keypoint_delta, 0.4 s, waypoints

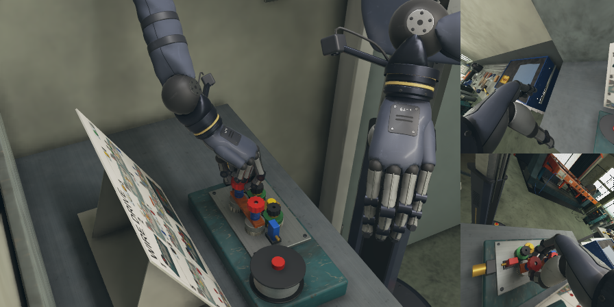R 20 735 844, 0 100 0, 97 0 -25, 26, tips 14 26 124, 24 67 125, 6 67 125, -11 43 56, -22 41 51. L 193 501 539, 0 100 0, 26 0 97, 96, tips 15 12 123, 21 -106 124, 4 -106 125, -13 -107 122, -28 -104 102. Camera 1739, 0 62 78, 100 0 0

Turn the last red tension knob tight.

R503499500493501491505501510t500499500i500502500m500502500r500500500l501499501 L501500500
